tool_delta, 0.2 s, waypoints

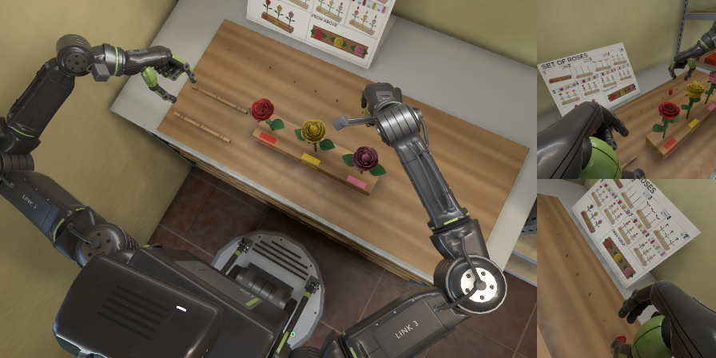R 127 859 348, -4 100 1, 1 -1 100, 30, tips 15 24 124, 24 69 126, 6 70 125, -10 40 66, -22 39 59. L -305 749 389, 40 85 -35, -73 7 -68, 31, tips 15 -15 125, 15 -79 126, 6 -44 74, -10 -40 66, -22 -39 59. Base. Camera 1017, -13 97 22, 99 14 0

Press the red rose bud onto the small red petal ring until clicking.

R464516532499501511500t500500500i500500499m500500500r500500500l500500500 L500499500500500500500t500500500i500500500m500500500r500500500l500500500 B500500500
